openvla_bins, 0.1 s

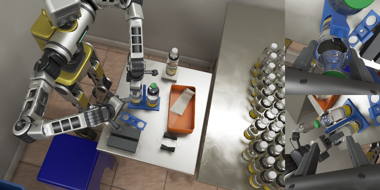R -72 44 1163, 48 -17 86, -48 77 42, 50. L -34 -37 1353, -6 42 91, -10 90 -42, 57. Base. Camera 1393, 0 -43 -90

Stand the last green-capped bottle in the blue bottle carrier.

128 128 128 128 128 128 115 128 129 130 128 128 128 110 128 128 128
